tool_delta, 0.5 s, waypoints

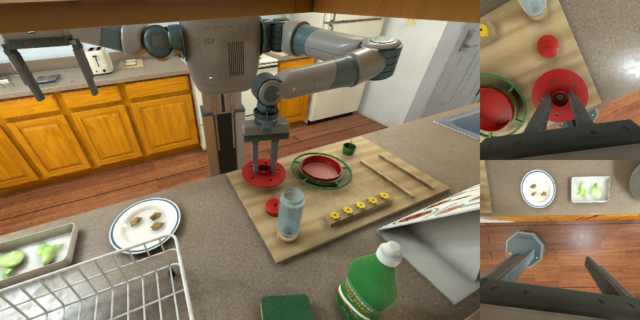R -489 203 614, 0 100 0, -98 0 -22, 128. L 63 454 570, 0 100 0, -100 0 -8, 43. Base. Camera 519, -2 59 81, 100 3 0

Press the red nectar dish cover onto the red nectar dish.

R500499500500500500500 L490343479500500501490 B500500500
